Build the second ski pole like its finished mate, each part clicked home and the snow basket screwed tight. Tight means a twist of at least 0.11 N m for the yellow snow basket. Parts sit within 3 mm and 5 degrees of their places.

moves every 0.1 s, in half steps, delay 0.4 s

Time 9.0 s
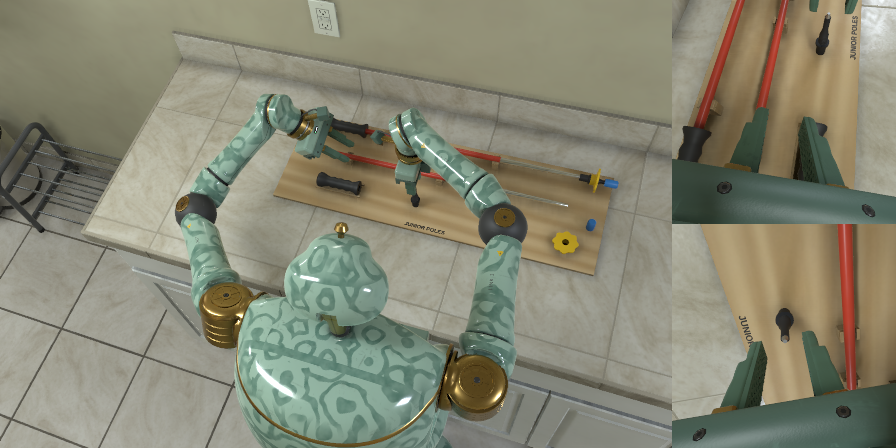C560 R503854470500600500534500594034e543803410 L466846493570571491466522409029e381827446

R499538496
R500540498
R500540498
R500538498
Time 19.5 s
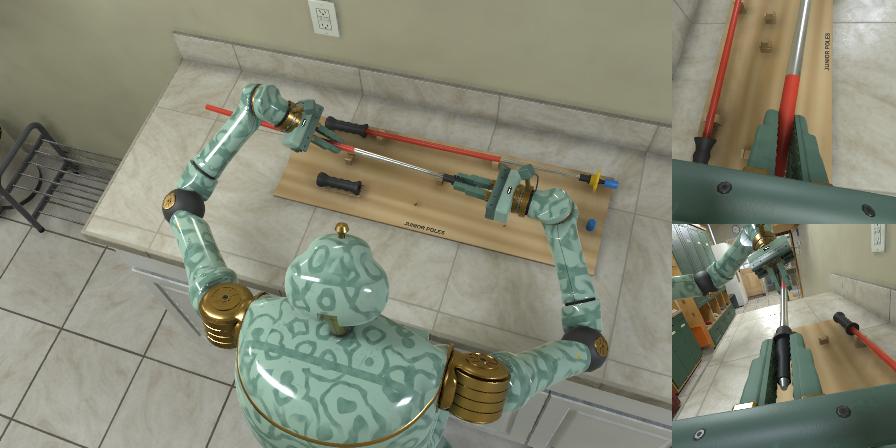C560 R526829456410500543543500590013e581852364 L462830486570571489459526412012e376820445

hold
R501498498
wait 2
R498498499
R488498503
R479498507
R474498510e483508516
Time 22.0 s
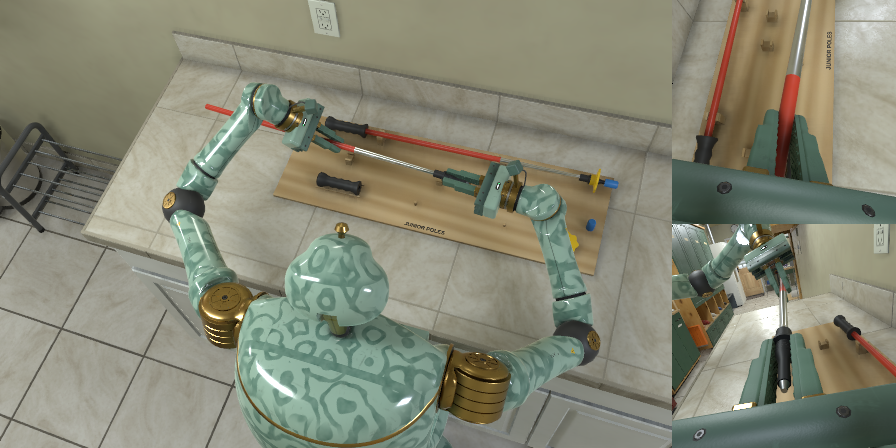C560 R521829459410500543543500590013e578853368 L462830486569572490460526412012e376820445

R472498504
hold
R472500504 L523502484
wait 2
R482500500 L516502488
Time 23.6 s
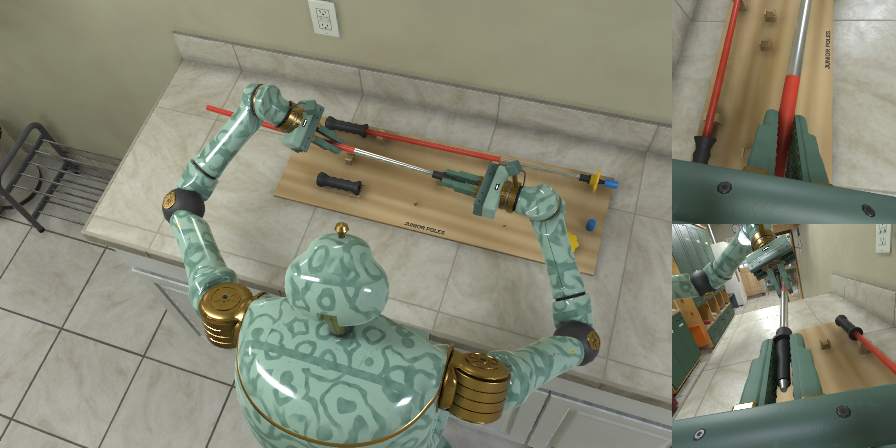C560 R520829459410500543543500590013e578853368 L462831486569571489459526412012e376820445

hold
R500498498
hold
hold
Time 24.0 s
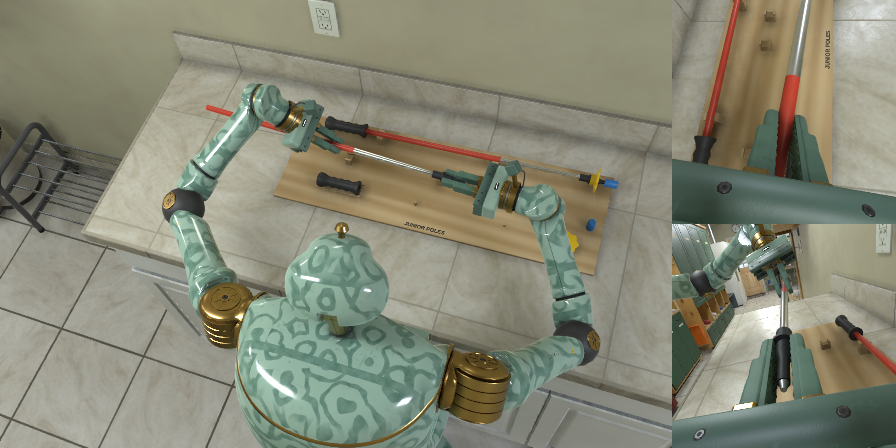C560 R520829459410500543543500590013e578853368 L462831486569571489459526413012e376820445

hold
R501500498500500500512
hold
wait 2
R500498500500500500540
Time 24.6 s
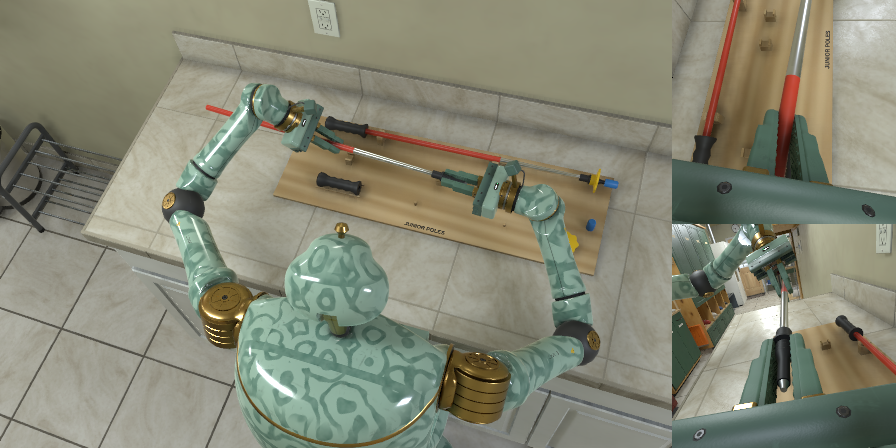C560 R520829459410500543543500590013e578853368 L462831486569571489459526413012e376820445

R513500493500500500540
R535500482500498500523 L501498498
R563502471498500499500
R585504461497500495500
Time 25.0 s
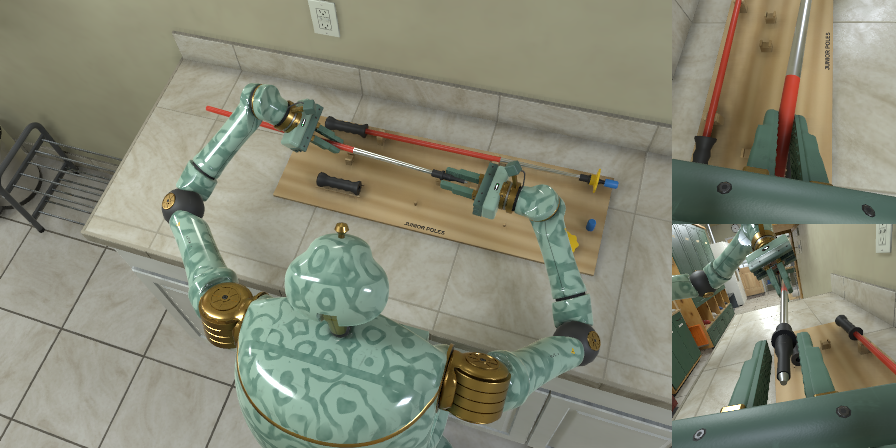C560 R520829459410500543543500590025e578853368 L462831486570571489460526412012e376820445

R592516462488502482500
R587534467477506462500
R580546473467508448500
R575550476464508443500
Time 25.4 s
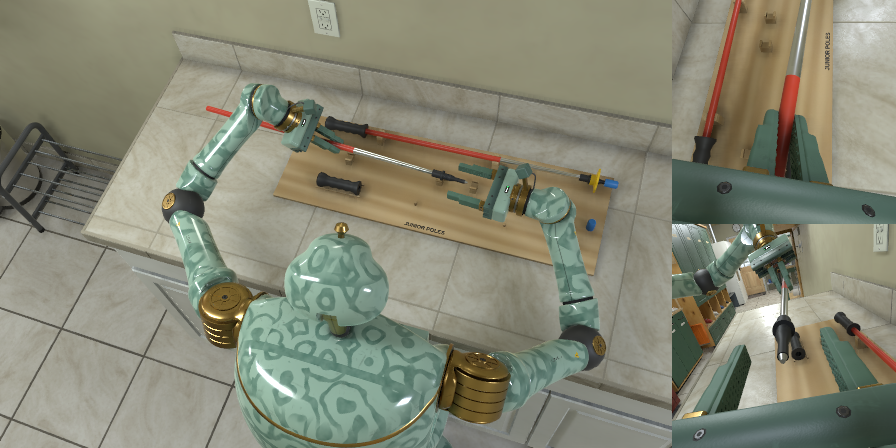C560 R528829456410501543543500590065e581852364 L462831486570571489460526412012e376820445

R573550479464508441500
R575550478463510439500
R577548476461510439500
R578546473462510441500
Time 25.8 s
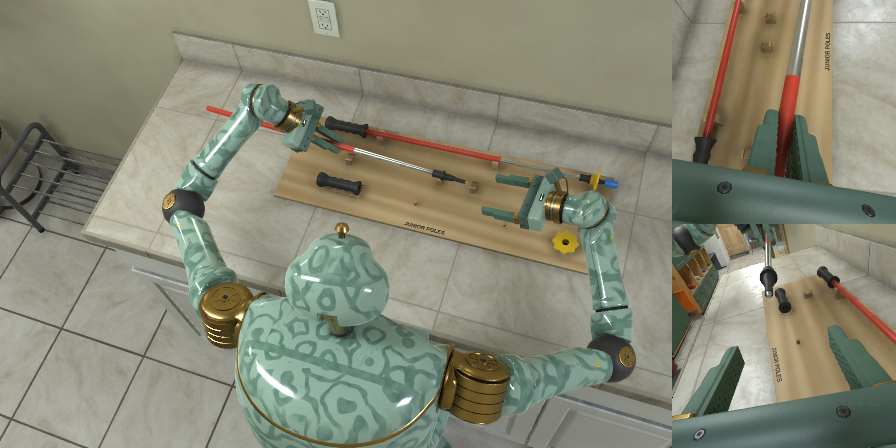C560 R546836448415529544546503589078e591840355 L462830486570571489460526412012e376820445

R580544473461510439500
R578544473463508439500
R578544473463508439500
R576546474464508441500
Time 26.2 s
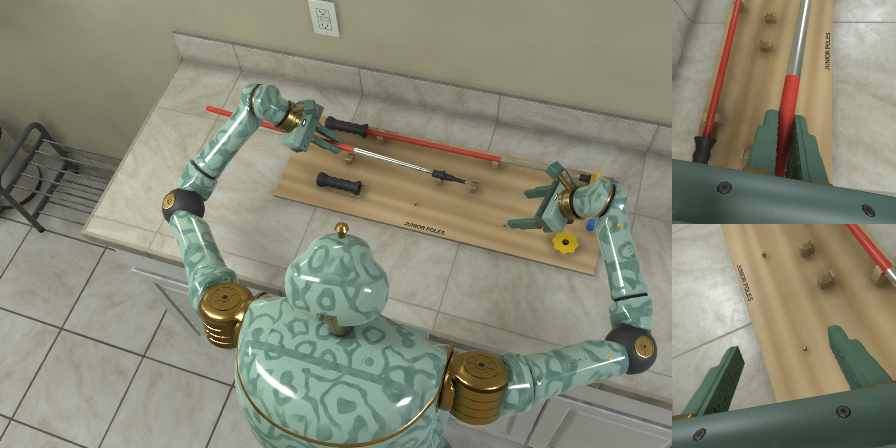C560 R562847444440572534554506584078e596826355 L462830486570571489460526412012e376820445

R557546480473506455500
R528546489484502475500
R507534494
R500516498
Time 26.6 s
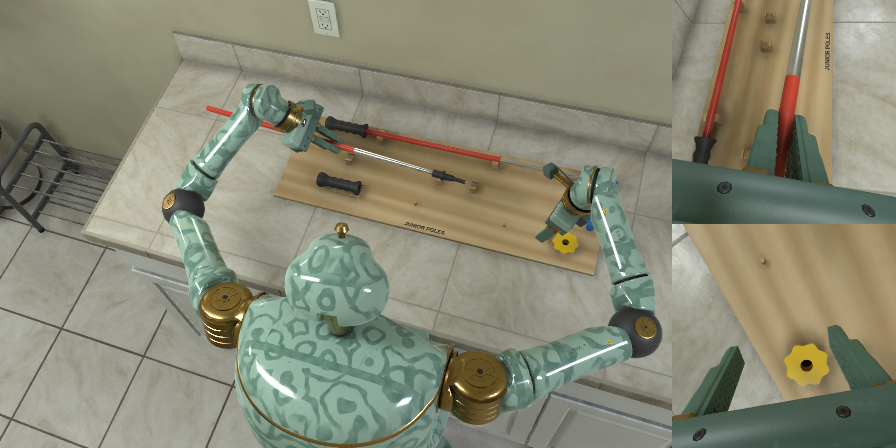C560 R579857438479597513562503578078e596816360 L462831486570571489460526412012e376820445

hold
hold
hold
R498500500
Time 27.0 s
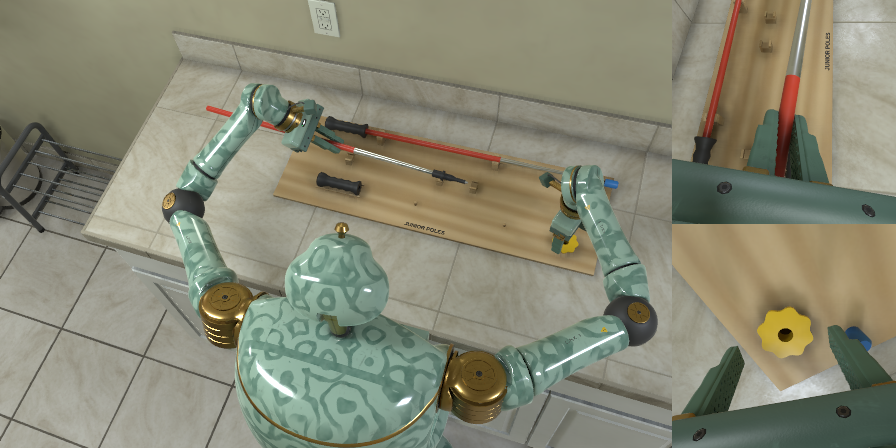C560 R587866435500600500565500576078e595815364 L462831486570571489460526412012e376820445

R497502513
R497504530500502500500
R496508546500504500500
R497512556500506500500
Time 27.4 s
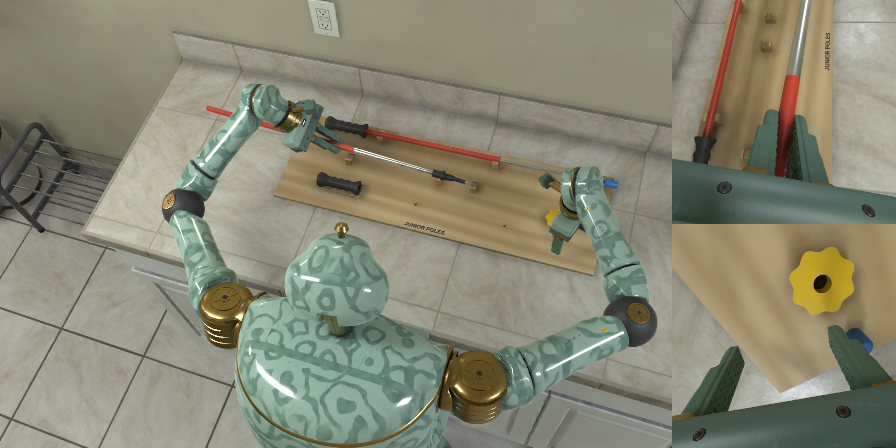C560 R587866435500600500565500576078e595815364 L462830486570571489460526412012e376820445

R495518550
R497524538501502498500
R498526519
R499524504
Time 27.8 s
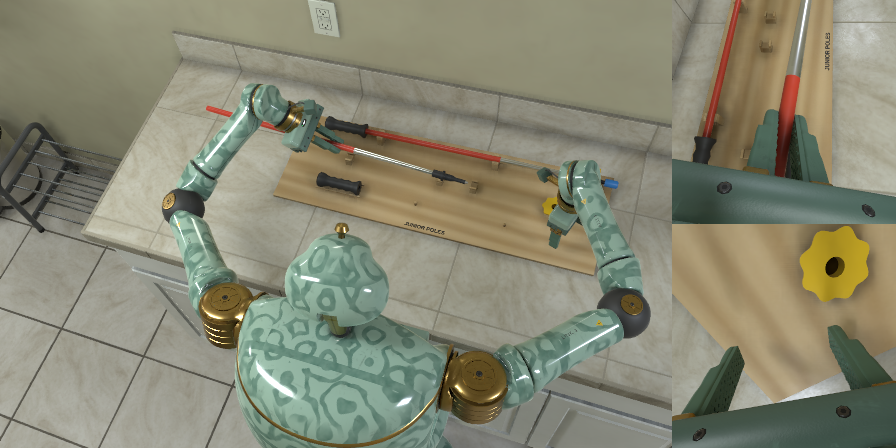C560 R586868441499600500566501575078e592816370 L462830486570571489460526412012e376820445

R498518499
hold
hold
hold
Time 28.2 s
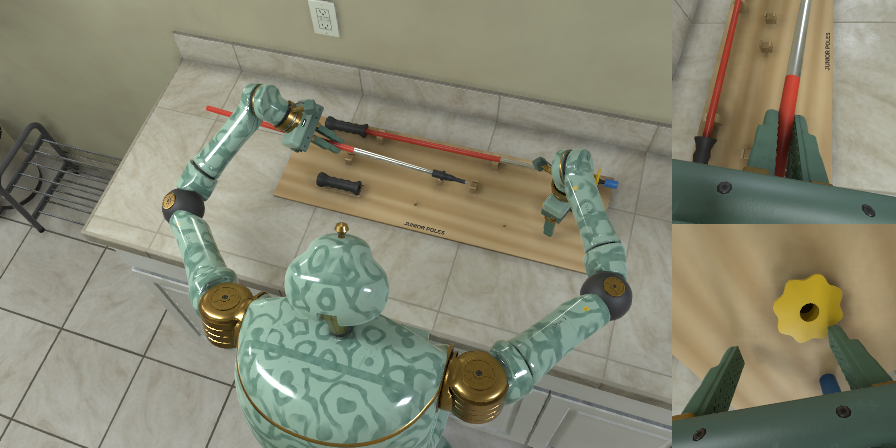C560 R586872450500600500568500574079e588817378 L462830486570571489460526412012e376820445

hold
hold
R497496497
R497484497
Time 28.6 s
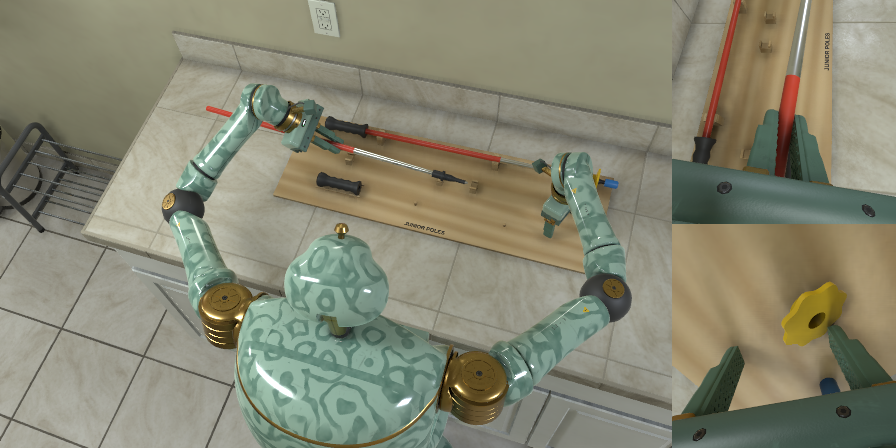C560 R586874450501600501568499574078e588818377 L462830486570571489460526412012e376820445

R498472499
R500468498
R500470498
R500474500
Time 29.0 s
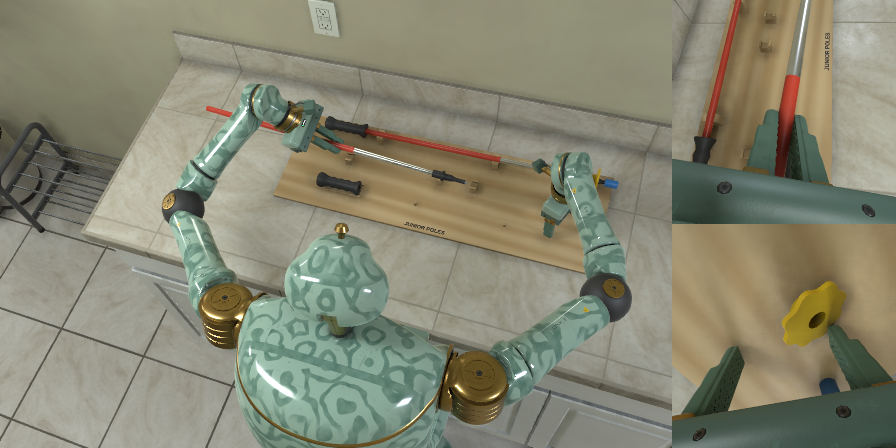C560 R586874450501600501568499574078e588818377 L462831486570571489460526412012e376820445

R500484498
hold
hold
hold
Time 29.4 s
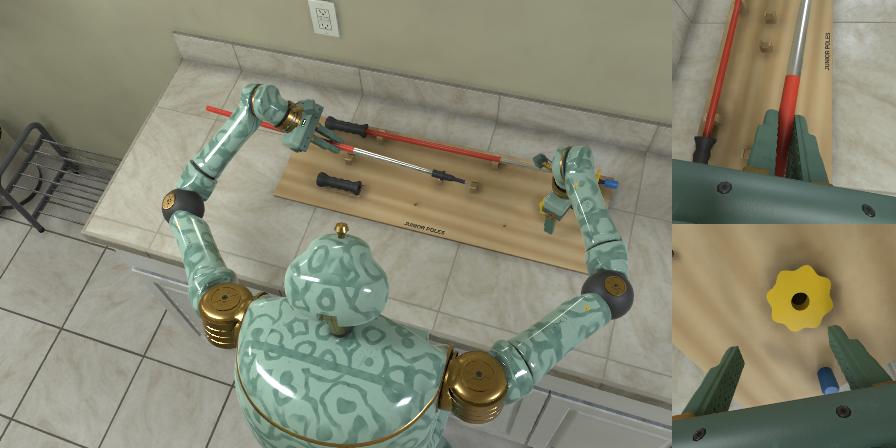C560 R586868450500600500567500574078e588815378 L462830486570571489460526412012e376820445

R496506517
R489514533
R485524542
R487530540
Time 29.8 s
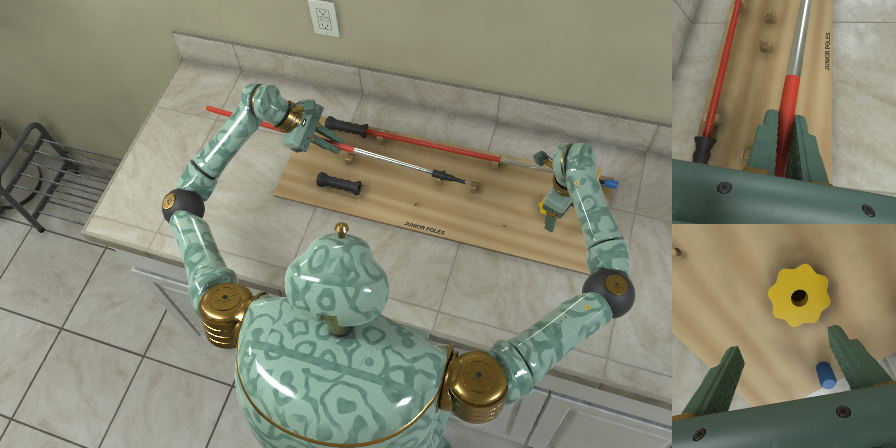C560 R586866450500600500567500574078e588814377 L462830486570571489460526412012e376820445

R492532527
R496530509
R500518500
hold
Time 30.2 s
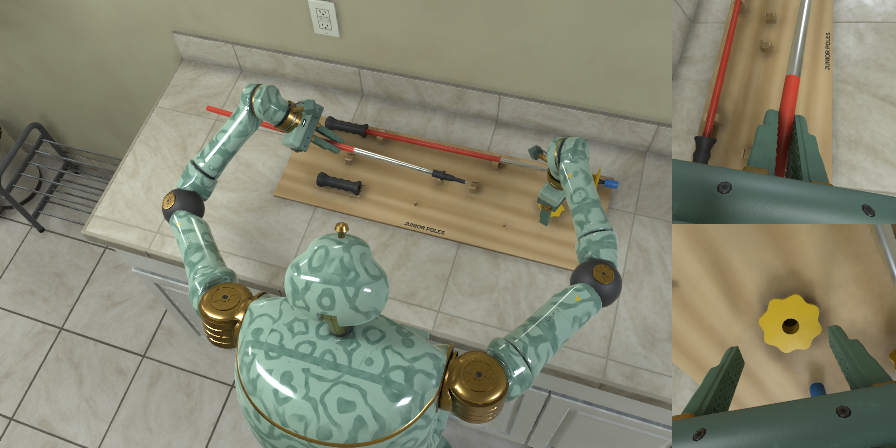C560 R584870457500600500567500574078e584815383 L462831486570571489460526412012e376820445

R500500498
hold
R500500498500498500460
R500498498500498500460
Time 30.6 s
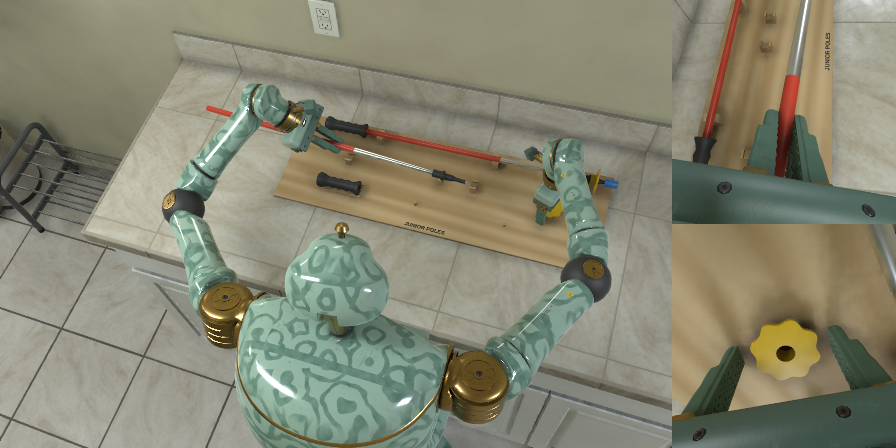C560 R583875459500600500567500574078e580818387 L462830486570571489460526412012e376820445

R500498500500500500460
R500498500500500500490
R500496498500500500490
R500480498500500500490
R500458498502500501500e505488497
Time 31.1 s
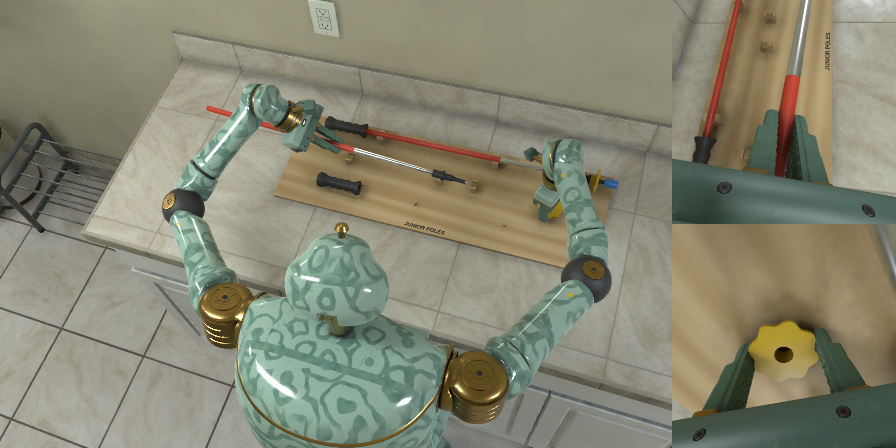C560 R583875459500600500567500575054e580818387 L462830486570571489460526412012e376820445

R493436496506500509500
R482426494513498520500
R465436490523494536500
R453452484530490548500
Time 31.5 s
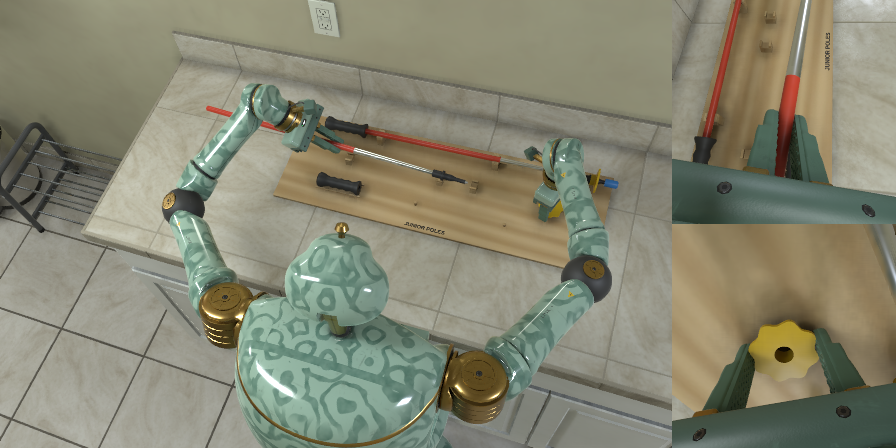C560 R583874459500600500567500574054e581817387 L462831486570571489460526412012e376820445

R448458481534488556500
R448456481536490557500
R446454482536490559500
R446450480536490559500
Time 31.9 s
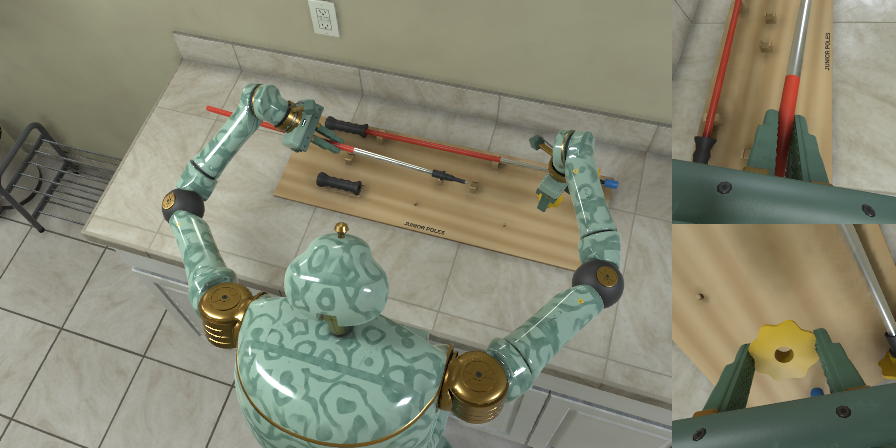C560 R579860458486599510565502576054e585815381 L462830486570571489460526412012e376820445

R450450479536490559500
R451448476536490559500
R451448476536488559500e489568463
R452446478536488557500
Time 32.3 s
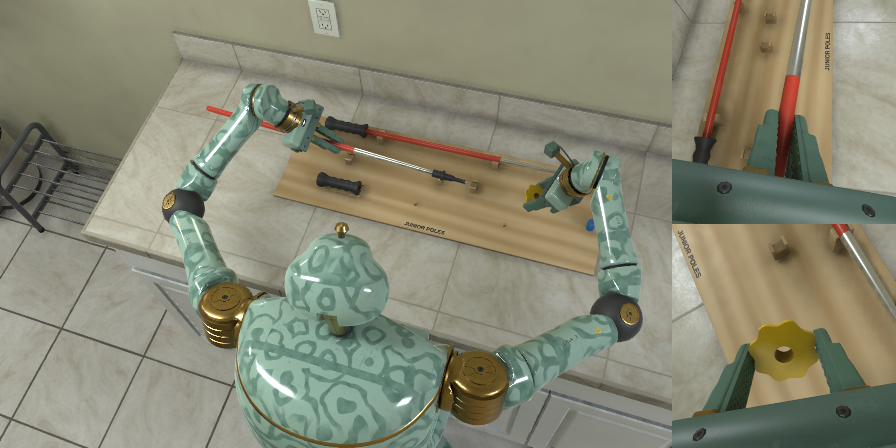C560 R568850454448580531557506582054e592824367 L462830486570571489460526412012e376820445

R448448481536490555500
R443452487533492552500
R434468501523494536500
R432484516510496518500
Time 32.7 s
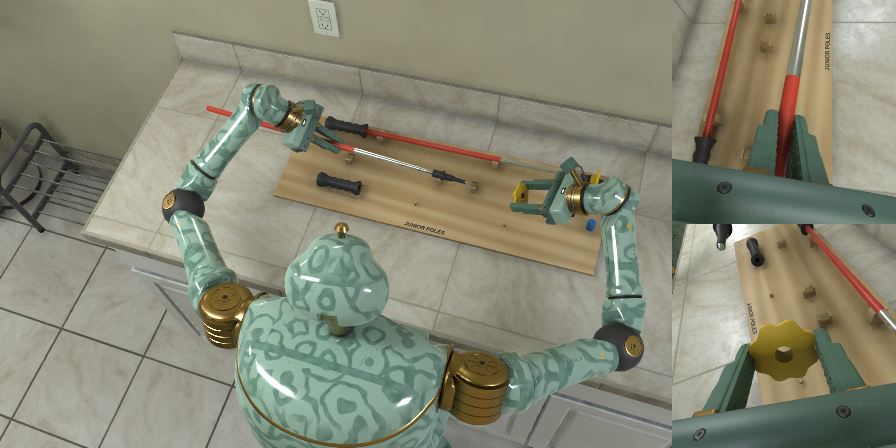C560 R558839450420542542548505587054e592836358 L462830486570571489460526412012e376820445

R440494522
R455498519
R477498507
R494500501
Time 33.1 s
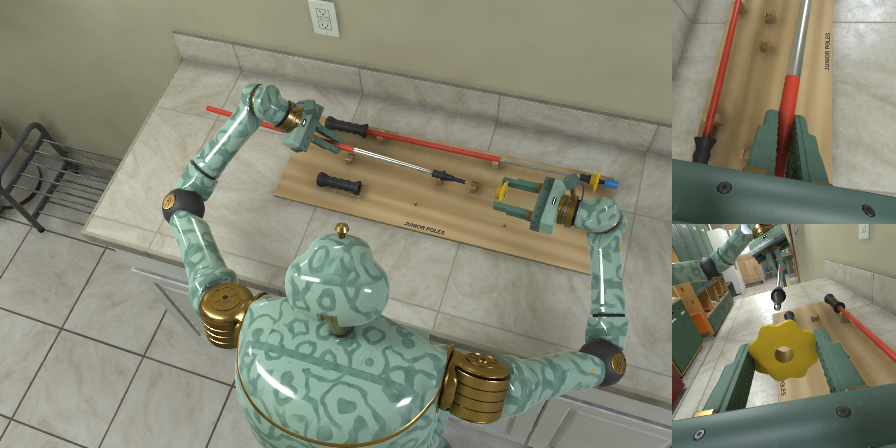C560 R547830447409504542542500591054e586849356 L462830486570571489460526412012e376820445

hold
hold
R490494500500502500500
R482490504500504500500
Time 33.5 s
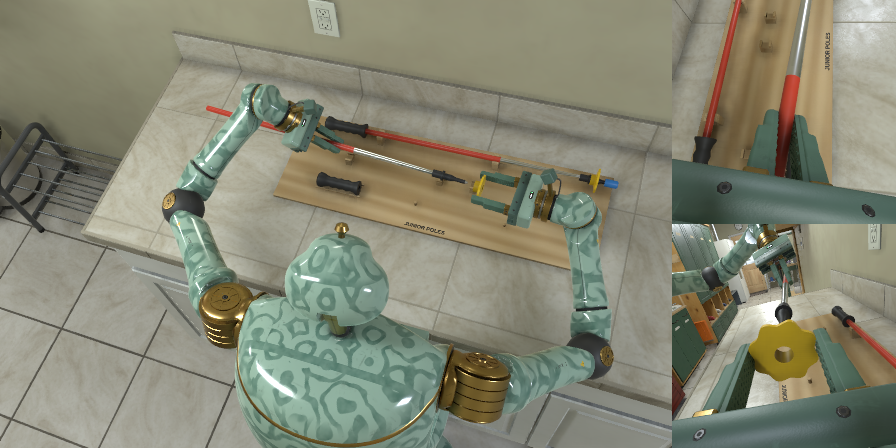C560 R537829451409501541541500591054e583852360 L462830486570571489460526412012e376820445

R479490505500504498500
R475494508507504496500 L500498498498500500500
R474496510539500483500 L500498498491500504500
R474500510572498467500 L500500498481500508500
